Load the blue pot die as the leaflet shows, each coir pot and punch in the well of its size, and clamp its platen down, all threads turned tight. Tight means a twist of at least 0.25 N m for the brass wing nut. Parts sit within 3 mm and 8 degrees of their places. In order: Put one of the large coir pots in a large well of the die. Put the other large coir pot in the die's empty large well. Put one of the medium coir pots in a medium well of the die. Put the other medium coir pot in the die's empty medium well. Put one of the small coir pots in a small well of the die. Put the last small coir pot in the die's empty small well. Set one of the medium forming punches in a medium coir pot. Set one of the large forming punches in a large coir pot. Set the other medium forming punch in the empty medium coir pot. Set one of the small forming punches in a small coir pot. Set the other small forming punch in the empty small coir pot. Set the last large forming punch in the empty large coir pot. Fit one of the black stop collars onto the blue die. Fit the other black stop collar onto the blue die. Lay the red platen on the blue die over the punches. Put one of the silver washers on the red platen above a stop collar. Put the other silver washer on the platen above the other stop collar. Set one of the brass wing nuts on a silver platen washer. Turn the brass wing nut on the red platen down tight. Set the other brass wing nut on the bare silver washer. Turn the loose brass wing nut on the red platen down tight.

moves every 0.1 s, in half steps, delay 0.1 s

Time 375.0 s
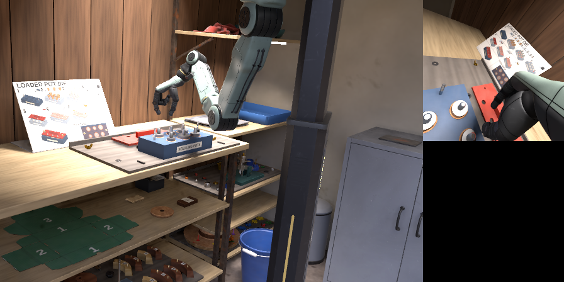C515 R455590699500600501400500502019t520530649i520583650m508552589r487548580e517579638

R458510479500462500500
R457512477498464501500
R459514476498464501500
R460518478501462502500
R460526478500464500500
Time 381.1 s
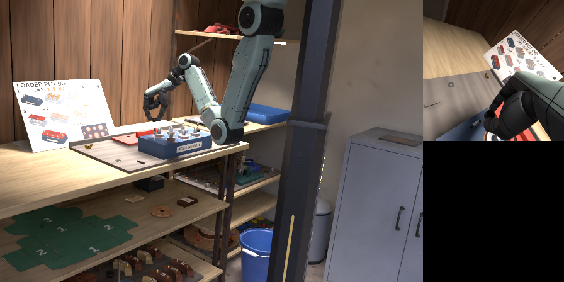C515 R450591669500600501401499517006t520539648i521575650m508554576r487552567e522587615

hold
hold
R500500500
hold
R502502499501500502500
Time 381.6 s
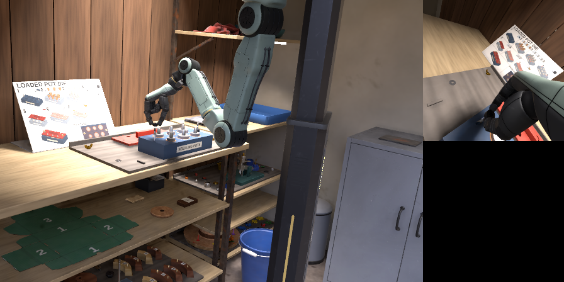C515 R451595668500600500402500520006t520539648i521575650m508554576r487552567e524588612

R502506499503500505500
R502510499503500505500
R500510500
R499510498
R499510498
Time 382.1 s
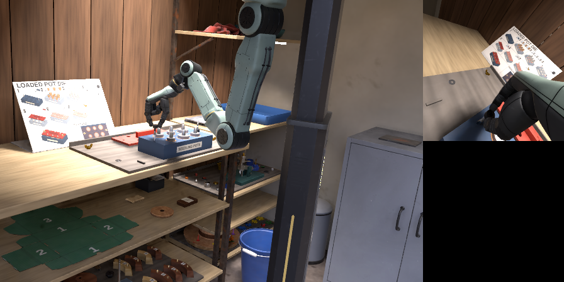C515 R451597668497600502402497520006t520539648i521575650m508554576r487552567e526589610

R500508500
hold
hold
hold
R500514500
R500530500
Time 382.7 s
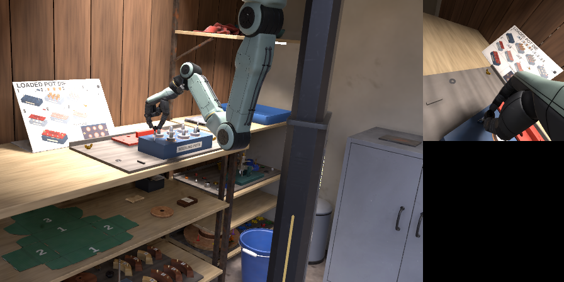C515 R451598668497600502402497520006t520539648i521575650m508554576r487552567e527589609

R499538498
R499542498
R500536500
R500526500
R502514499
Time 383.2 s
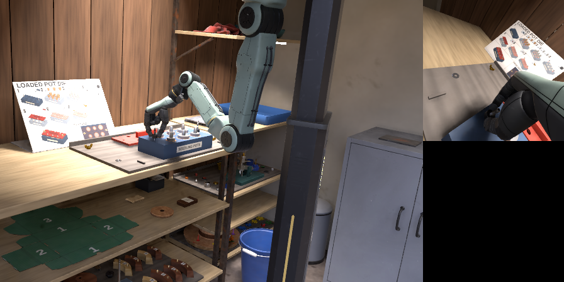C515 R451608668498600501402497520006t520539648i521575650m508554576r487552567e530590605

hold
hold
Rt500505499i501493498
Rt500502500i500498500
Rt500499500i500501500
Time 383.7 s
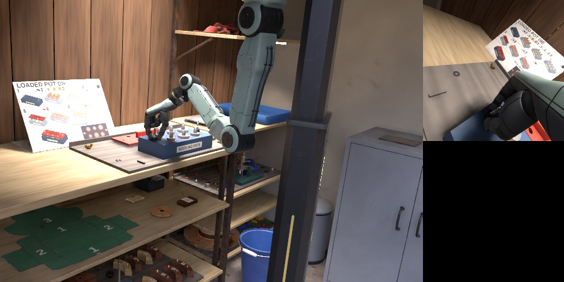C515 R451610668498600502402497520006t520539648i521575650m508554576r487552567e531590604

hold
Ri500501500
Rt500499500
Rt500497500i499503500
Rt500494500i499506499m500500502r500498503
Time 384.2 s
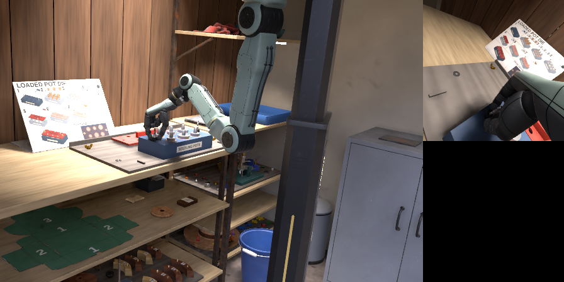C515 R451610668498600502402497520009t520537648i521577651m508554576r487552567e531590604

Ri499505499m500497505r500497507
Rt500496500i500502500m500499508r500497508
R498496501m500500505r500499507
R498482501m500500503r500499505
R499464498m500500503r500500504
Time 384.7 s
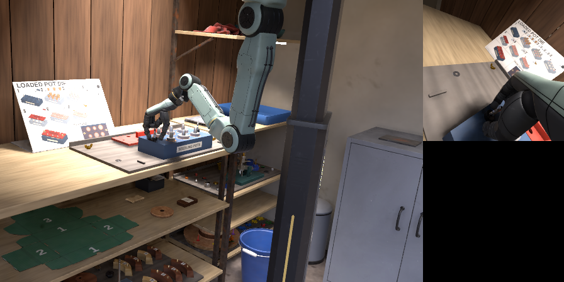C515 R451609668497600502402497520017t519531648i520582650m508552583r487549576e531590605

R501452497
R500448500m500500503
R500452500m499500503
R500460500
R500476500m500501502
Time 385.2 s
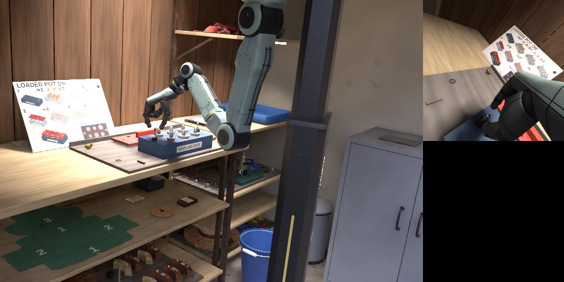C515 R451597668497600502402497520017t519531648i520582650m508552588r487549580e527589609

hold
hold
hold
Rt500499500i500502500m500500501
Rt500490502i500513502m499501514
Rt500475502i503526502m498512537
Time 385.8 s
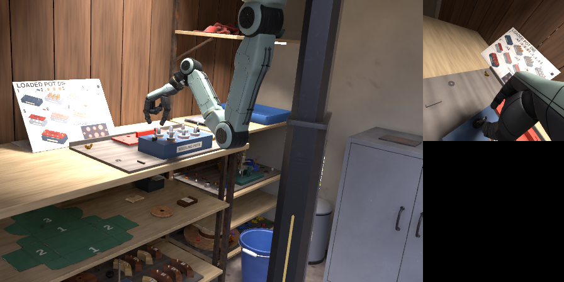C515 R451594668497600502402497520019t519530649i520583651m508552591r487549580e525589611

Rt500465500i507535499m497543553
Rt501472498i509527497m500562542
Rt500481497i507516497m502556519
Rm503531503
Rm501513500
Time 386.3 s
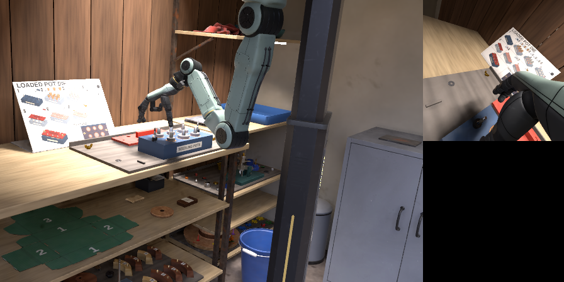C515 R451594668498600502402497520113t519489648i530624649m507618650r487549580e525589611

hold
R500490500t500503501i500497500m500495500
R499474503t500507501i500494500m500490499
R495462516500504500500t500510501i501492500m500489500
R489462539500508500500t500510500i501492499m500490500
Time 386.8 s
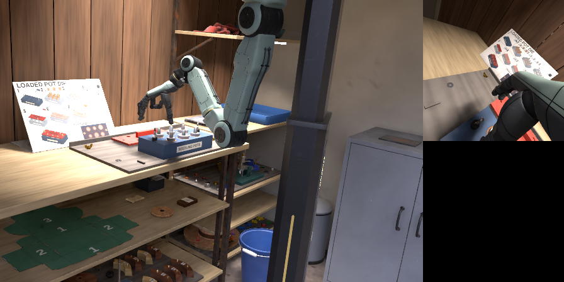C515 R451590668497600502402497521105t519493649i530617651m508617650r487549580e524588613

R481470564499512498500t500510500i500492499m500490500
R475480583499516498500t500510500i500491500m500490500
R472486591500520500500t500510500i500491500m500490500
R473492592500522500500t500510500i500490500m500490500
R471498593500522500500t500510500i500490500m500489500
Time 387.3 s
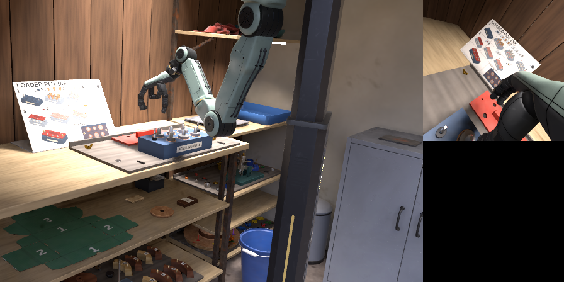C515 R445584689499600501406498535073t519509649i531603650m508601650r487549580e515583627

R472504595500524500500t500509500i500489500m500489500
R472514595502524499500t500509500i500489500m500489500
R473524592502522499500t500509500i500493500m500495500
R476538580503520501500t500509500i500495500m500496500
R481554564503520501500t500503500i500496500
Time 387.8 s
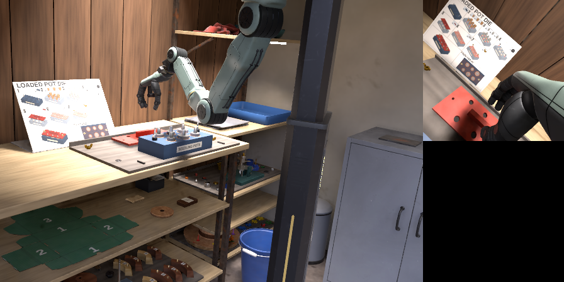C515 R438587712500600499415500552045t519523649i531588650m508586650r487549580e507574641

R488562547503516501500t500499500i500499500m500499500
R491562527503512501500t501504499i500497499m500497499r500500499
R497556511503508501500t500502500i500499500m500499500r500499500
R498546501503504501500t500503500i500498500
R500530500t500500501i500500501r500500501
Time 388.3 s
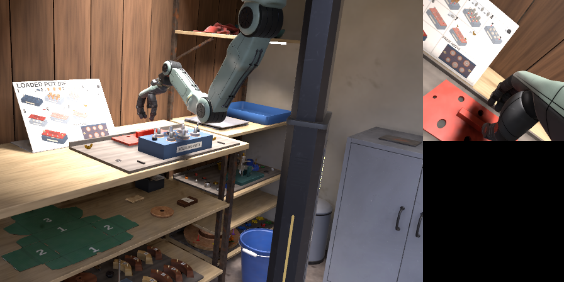C515 R434603724500600499423500563036t519528649i531584650m508583650r487548579e506573642

R500512500t500500499i500501500
R501504497500502500500t500500499i500501500
hold
R499500498t500500501
R500508500t500502501i500496500m500496500
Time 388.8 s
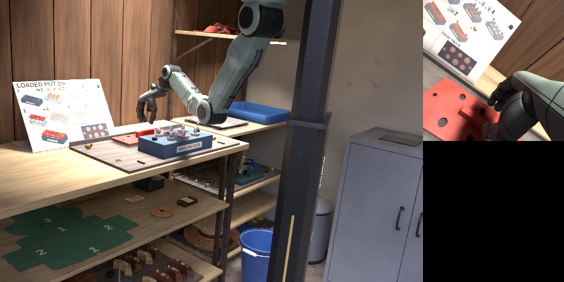C515 R434606724500600500424500564036t519529648i531584650m508583650r487548580e507575640

R500526500t500504500
R500542500t500504499i500497499m500498499r500500499
R500550500t500502500i500499500m500499500
R500546500t500502500i500498500m500499500
R499536498t500505499i500497499m500497499r500500497
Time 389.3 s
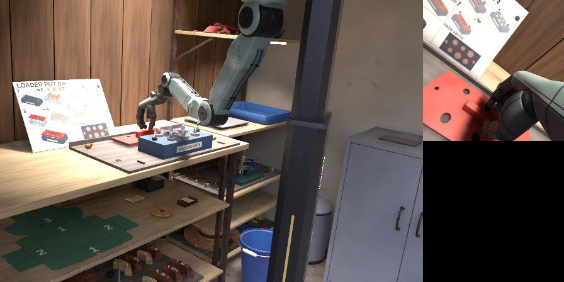C515 R434614724500600500423500564028t520533648i531580650m508580649r487548580e508576639

R499522498t500499500i500499500m501500500r500500501
Rt500498500i500501500r500500501
R500502500m500502501
hold
hold
Rt500503500i500498500m500496500
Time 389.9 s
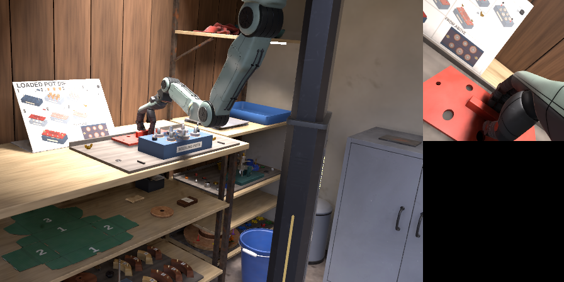C515 R434620724500600500423500564028t520532648i531579650m508580650r487548580e509576638

Rt500504500i500496500m500495500
Rm500495500
Rt500503500i500496500m500495500
Rt500503500i500496500m500495500
Ri500496501m500495500
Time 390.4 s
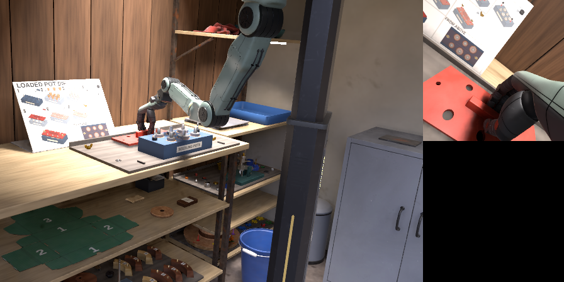C515 R434620724500600500423500564018t520537648i531574650m508573650r487548580e509576638

Rt500503500i500496500m500500499
Rt500503500i500494500
Rt500503499i500497499m500496499
Rt501514496i498492497m500490497r500500497
Rt502525491i497487495m499486495r500500496
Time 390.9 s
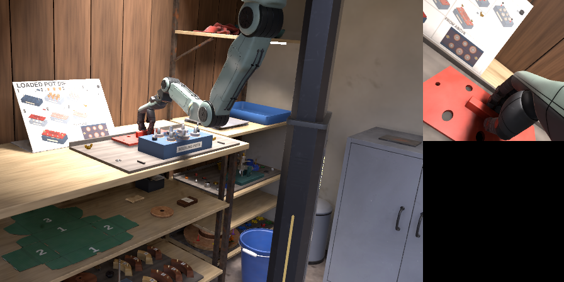C515 R434619724500600500423500564013t520539648i531571650m508571650r487548579e509576638

Rt503529489i497485494m499486493
Rm499486493r500500497
Rt503529489r500500497
Rr500500497
Rr500501497
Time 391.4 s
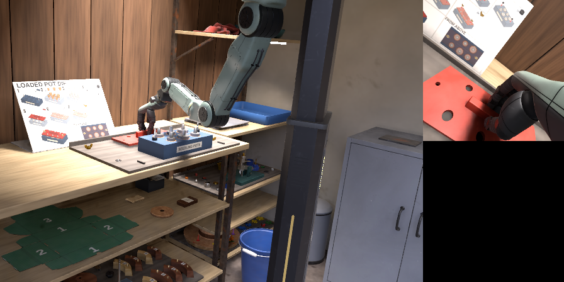C515 R434620724500600500423500564010t520540648i530569650m509569649r487548574e509576638

Rr500501497
Rr500497499
hold
Rr500497500
hold
hold
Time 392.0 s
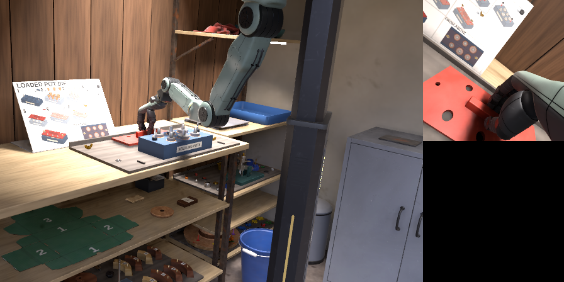C515 R434620724500600500423500564010t520540648i530569650m509569649r487546571e509576638

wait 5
R500490500
R500480500
R500466500
R500452500
R502444499
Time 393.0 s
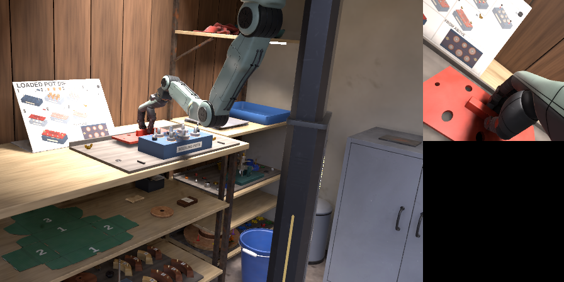C515 R434616724500600500423500564010t520540648i530569650m509570650r487545571e509576638

R501434497
R503428496
R506428495
R512428489
R517426485
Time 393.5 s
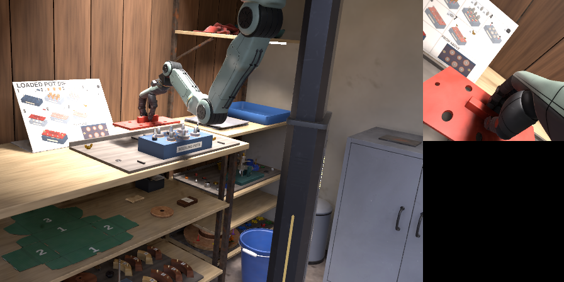C515 R435600723500600500424500564010t520540648i530569650m509570650r487545571e507575641

R522430482
R528434476
R536444470
R543452465
R547464460
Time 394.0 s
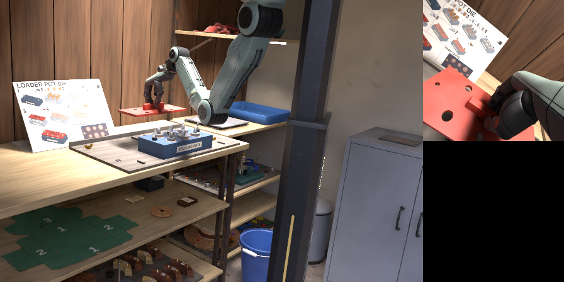C515 R443584717500600500423499564010t520540648i530569650m509570650r487545571e508575641

R552474457
R554484457
R554492457
R553496455
R551500456
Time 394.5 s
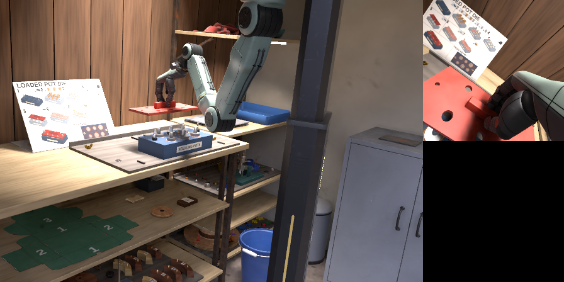C515 R457581705499600501424499564010t520540648i530569650m509570650r487545571e515580634

R547502460
R543504465
R536508470
R532512475
R523514479
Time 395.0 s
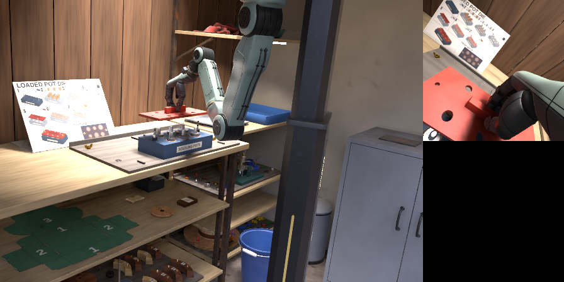C515 R469584696500600500423499564010t520540648i530569650m509570650r487545571e523585625

R515516486
R510514493
R504512495
R501504497
hold
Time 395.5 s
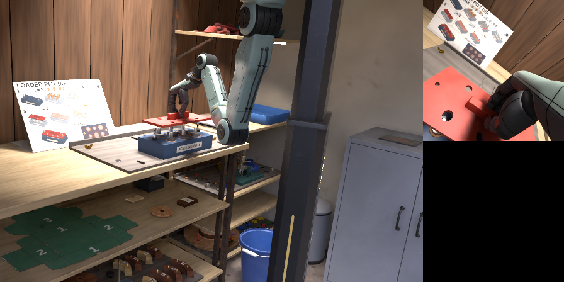C515 R472589693500600500423500564010t520540648i530569650m509570650r487545571e527587618

hold
hold
hold
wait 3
R502496499
R502500499503500501500
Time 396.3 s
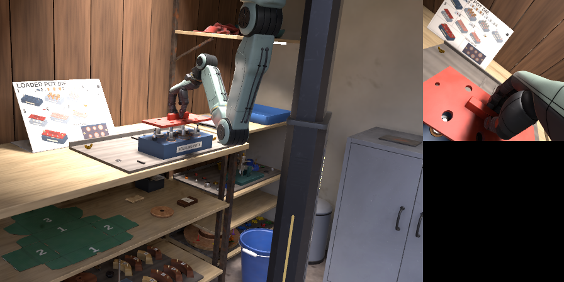C515 R472590693500600500423500564010t520540648i530569650m509570650r487545571e527587618

R502502499
R501500497
hold
R500494500
hold
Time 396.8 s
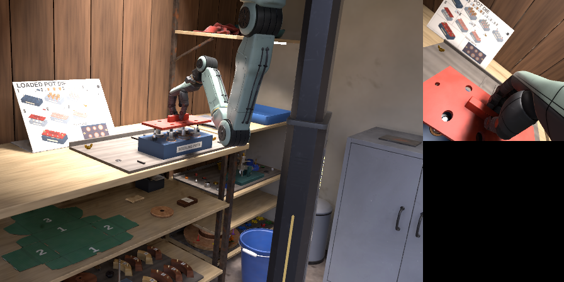C515 R472591693500600501423499564010t520540648i530569650m509570650r487545571e528588616

hold
R501492497501500502500
hold
R501492497503502501500
hold
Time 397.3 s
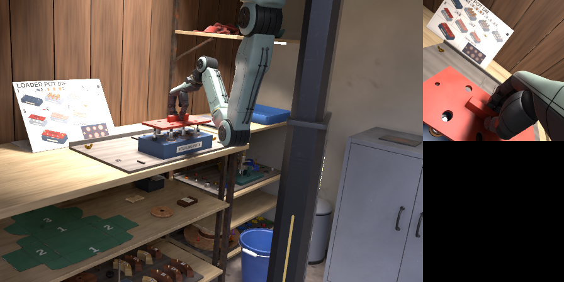C515 R472592693499600501424498564010t520540648i530569650m509570650r487545571e528588616

R499492498
hold
hold
hold
R502496499
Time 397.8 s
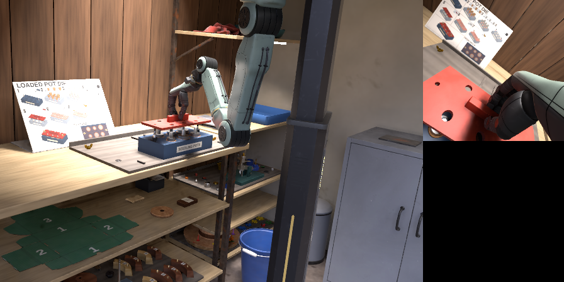C515 R472592693499600502424498565010t520540648i530569650m509570650r487545571e528588615

R502498499499498498500
R502500499
R502502499
R501504497
R501502497
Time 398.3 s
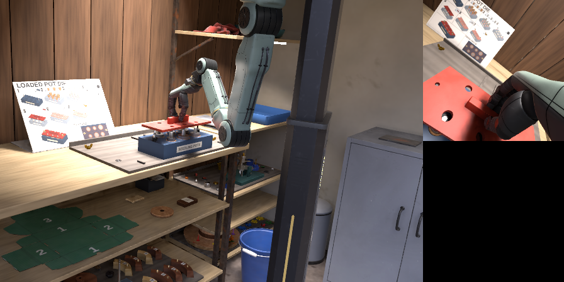C515 R472594694500600502423499564010t520540648i530569650m509570650r487545571e528588615

R501498497
hold
hold
hold
R500498500
R500508500
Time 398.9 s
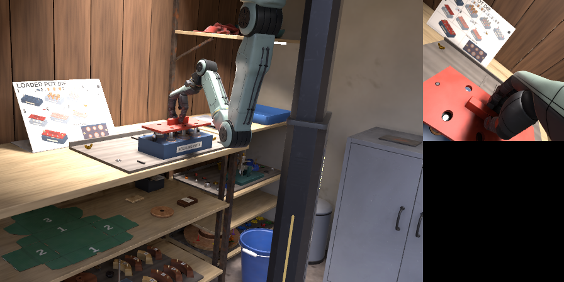C515 R472595693500600502423499564010t520540648i530569650m509570650r487545571e529588614

R501514497
R501516497
R501516497
R501514497
R502510499
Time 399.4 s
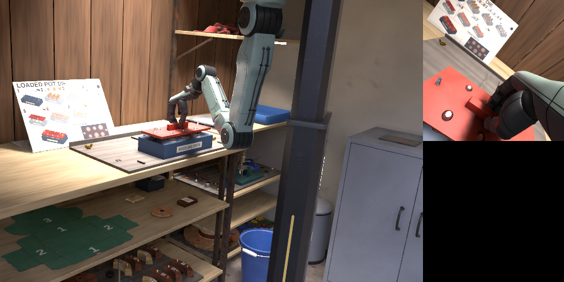C515 R472601693500600502423499564010t520540648i530569650m509569650r487545571e530589611

R500506500
hold
R501498497
hold
hold
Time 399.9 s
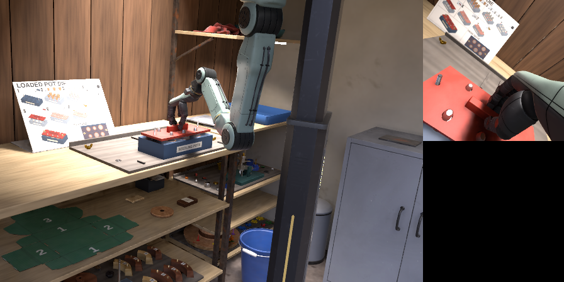C515 R472603694499600502423498564010t520540648i530569650m509569650r487545571e531589610

R502504499t501515496i499493498m499493497
Rt500499500i500499500m500499500
Ri500501500m500501500
hold
Rt500500499i500501500m500501500
Rt500499500m500501500
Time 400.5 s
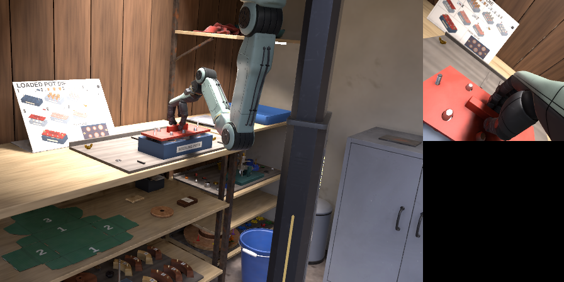C515 R472603694499600502423498564014t520538649i530571650m509571650r487545571e531589610

Rt500495500i500505500m500505500
R499500498t500493500i500509499m499510499r500501504
Rt500496500m499508499r500501505
Ri500504500m499503500r500502507
Rr500502505
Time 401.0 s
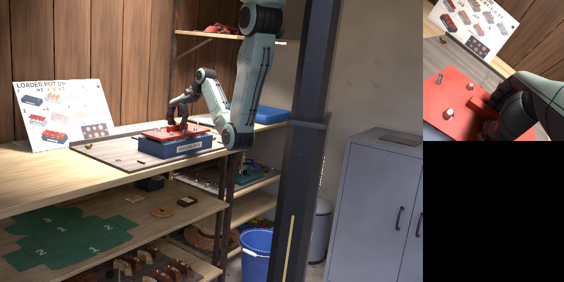C515 R472603693499600502423499564027t520533648i531578650m509579649r487546573e531589610

hold
R500490500i500499500
R500472500
R500460500r500500501
R500458500
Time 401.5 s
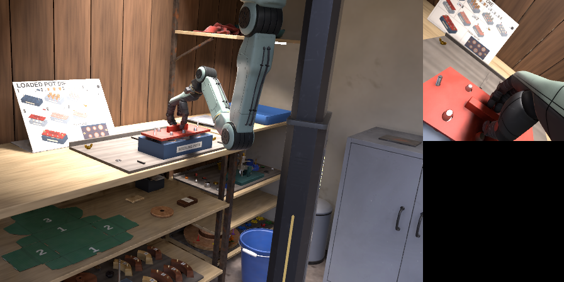C515 R472601693499600502423498564028t520532648i531580650m508580650r487548579e530589611

R500468500
hold
hold
hold
hold
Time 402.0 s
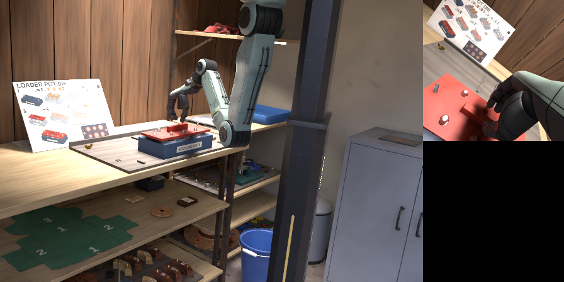C515 R472594693499600502423498564028t520533648i531579650m508580650r487548580e529588615

hold
R498500501
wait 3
Rt500499501i500503501m500499500
Rt500489502i499514503m499492495
Rt500474503i495525503m499478474
Rt500464500i494532500m499476455
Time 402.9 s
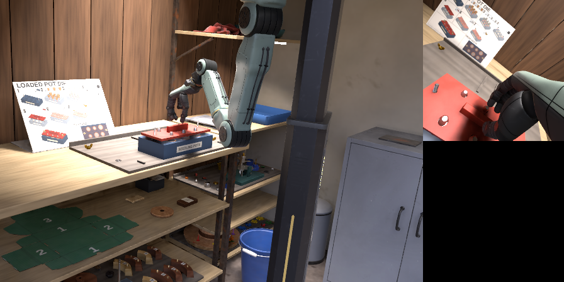C515 R472594694499600502423498564033t519529649i530585651m508577648r487548580e529588615

Rt500470498i492529496m499485453
Rt500480496i493520495m501495469
Ri496509497m501499488
Ri498503499m501500496
hold
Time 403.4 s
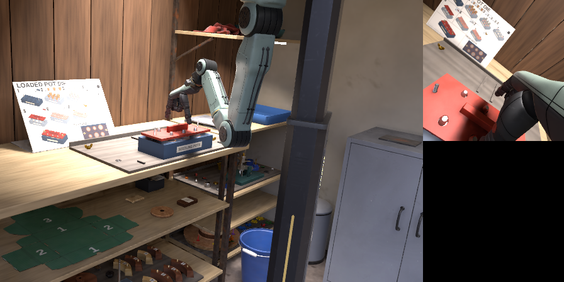C515 R472594694499600502423498564081t519488648i521623649m507553592r487548580e529588615

R499490498t500504501i499495501
R498472496t500508501i499491501
R486462485t500510501i500490501
R467464465t500510500i500491500
R450470447t500510500i500491500
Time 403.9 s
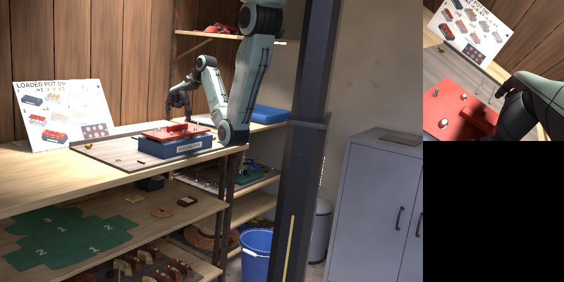C515 R470589692499600502423498564070t519495649i519615650m508553590r487548580e527588617

R439480433t500510500i500490500
R431488427t500510499i500489495
R430492426498500501500t500510494i500489489
R430496426t501511487i502491485
R430500426t502510483i502492486
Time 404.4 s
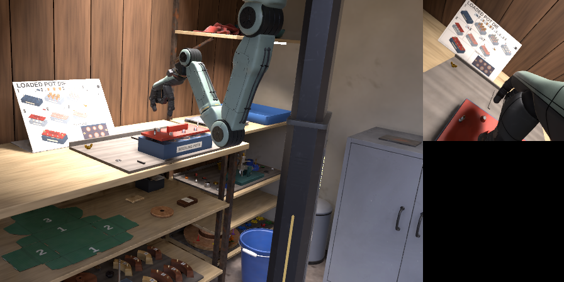C515 R454584674500600502424499565044t520512647i520596644m508553590r487548580e521588613

R430504426i502492492
R430510426t501506493i501496497
R431522427i501497499
R435534430i500497500
R440550436i500497500
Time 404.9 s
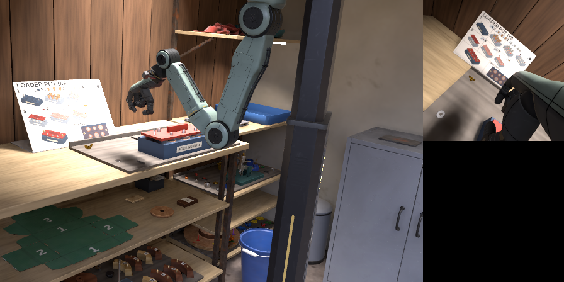C515 R434586654500600502424499565026t522525629i522586631m508553590r487548580e516588607

R448566446t500502500
R460576457t500501500
R473582469t501503499i501496499m500500498r500500499
R484582481t500501500i500499500m500500499r500501500
R491572491t500502500i500499500
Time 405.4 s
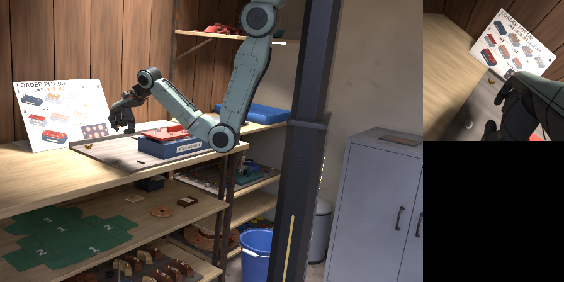C515 R421605640500600501424499565021t522528629i523582630m508553590r487548580e519589601

R496560497499500503500i500502500
R500548500
R503532501i500501500r500499500
R500512500
R500502500
